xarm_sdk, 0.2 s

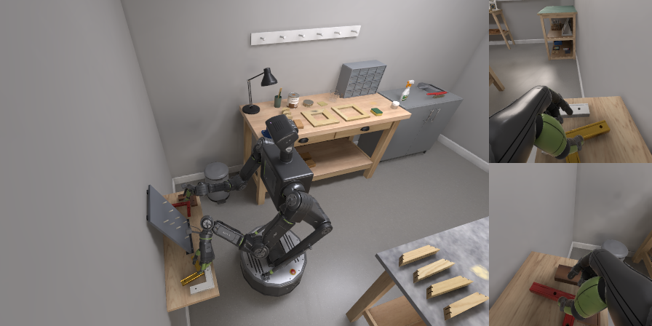R 564 -234 71, 55 -4 -83, -8 -100 0, 20, tips 15 22 124, 16 71 125, 6 44 74, -10 40 66, -21 39 60. L 556 241 82, 54 14 -83, 26 -96 1, 24, tips 15 -20 124, 15 -74 125, 6 -44 74, -10 -40 66, -21 -39 60. Base. Camera 484 805 1227, -22 -72 -66, -96 29 0
right.set_servo_cartesian([564.4, -234.4, 71.0, -179.7, -33.5, -4.7])
right.set_gripper_position(180)
right.move_thumb(15.0, 22.1, 124.4)
right.move_index(15.6, 71.4, 125.5)
right.move_middle(6.2, 43.5, 74.4)
right.move_ring(-9.8, 40.4, 66.1)
right.move_little(-21.5, 39.2, 59.7)
left.set_servo_cartesian([555.5, 241.0, 81.6, 179.3, -33.9, 15.6])
left.set_gripper_position(214)
left.move_thumb(15.1, -19.6, 123.9)
left.move_index(15.4, -73.8, 124.8)
left.move_middle(6.4, -43.5, 74.2)
left.move_ring(-9.7, -39.9, 66.4)
left.move_little(-21.5, -39.2, 59.9)
base.move(0.0, 0.0, 0.0)

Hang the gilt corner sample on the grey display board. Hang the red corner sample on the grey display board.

right.set_servo_cartesian([567.9, -234.1, 64.4, -179.8, -33.5, -4.7])
right.set_gripper_position(176)
right.move_thumb(15.3, 22.6, 124.0)
right.move_index(15.4, 71.6, 125.5)
right.move_middle(6.2, 43.5, 74.5)
right.move_little(-21.1, 39.4, 59.7)
left.set_servo_cartesian([559.6, 241.5, 74.5, 179.3, -33.9, 15.6])
left.set_gripper_position(215)
left.move_thumb(15.2, -19.3, 124.0)
left.move_index(15.4, -74.0, 124.8)
left.move_middle(6.4, -43.6, 74.2)
left.move_ring(-10.5, -39.9, 65.9)
left.move_little(-21.3, -39.2, 60.0)
